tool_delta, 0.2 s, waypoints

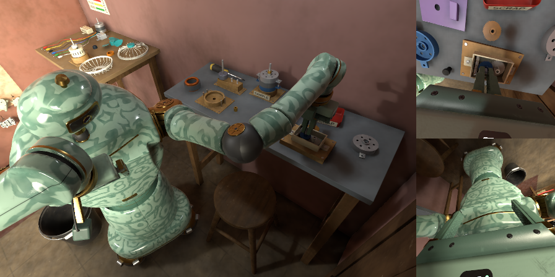R -280 408 266, -26 86 45, -87 0 -49, 110. L 266 544 518, 0 100 0, 75 0 -66, 7. Base. Camera 610, -7 73 68, 100 10 0

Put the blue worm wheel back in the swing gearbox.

R500500500 L500500501499499500515 B500500500
